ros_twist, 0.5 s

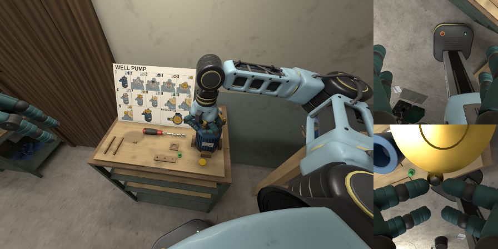R 385 -211 1007, 0 0 -100, -82 -58 0, 11, tips 19 -14 109, 19 14 109, -19 14 109, -19 -14 109. L 362 196 1205, 0 0 -100, 0 -100 0, 112, tips 19 66 131, 19 -66 131, -19 -66 131, -19 66 131. Base. Head -24 49. Camera 124 -32 1390, 60 -27 -75, -41 -91 0

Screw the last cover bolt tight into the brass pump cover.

right_twist: {linear: {x: 0.003, y: 0.001, z: 0.000}, angular: {x: 0.00, y: 0.00, z: -0.19}}
right_gripper: {position: 0.000}
right_thumb: {thumb_x: 0.000, thumb_y: 0.009, thumb_z: 0.000}
right_index: {index_x: 0.000, index_y: -0.017, index_z: 0.000}
right_middle: {middle_x: 0.000, middle_y: -0.018, middle_z: 0.000}
right_ring: {ring_x: 0.000, ring_y: 0.017, ring_z: 0.001}
left_twist: {linear: {x: 0.000, y: 0.000, z: 0.000}, angular: {x: 0.00, y: 0.00, z: 0.00}}
left_gripper: {position: 0.112}
left_thumb: {thumb_x: 0.000, thumb_y: 0.000, thumb_z: 0.000}
left_index: {index_x: 0.000, index_y: 0.000, index_z: 0.000}
left_middle: {middle_x: 0.000, middle_y: 0.000, middle_z: 0.000}
left_ring: {ring_x: 0.000, ring_y: 0.000, ring_z: 0.000}
cmd_vel: {linear: {x: 0.000, y: 0.000}, angular: {z: 0.000}}
head: {pan: 0.00, tilt: 0.00}
